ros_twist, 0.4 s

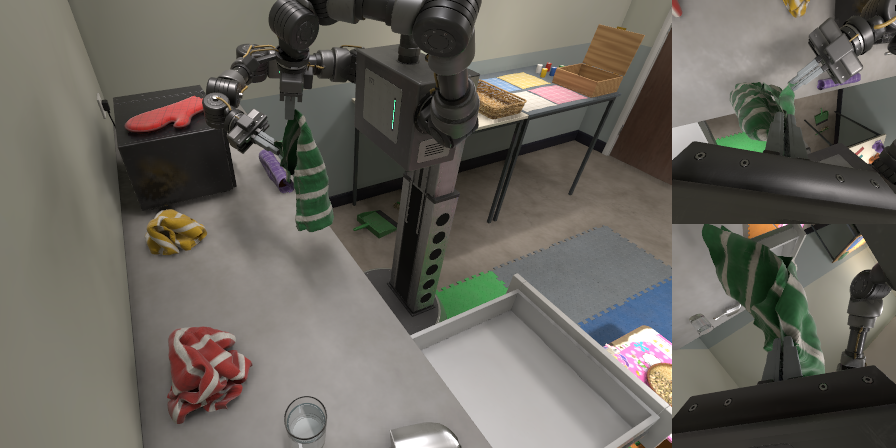R 510 111 1245, -52 81 -27, -83 -39 39, 2. L 490 178 1366, 0 -30 -95, -35 -90 28, 4. Camera 766 1016 1739, -33 -70 -63, -90 43 0

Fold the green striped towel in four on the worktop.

right_twist: {linear: {x: -0.014, y: -0.038, z: 0.058}, angular: {x: -0.45, y: -0.37, z: -0.16}}
right_gripper: {position: 0.000}
left_twist: {linear: {x: -0.002, y: 0.012, z: -0.017}, angular: {x: -0.12, y: -0.11, z: -0.28}}
left_gripper: {position: 0.003}
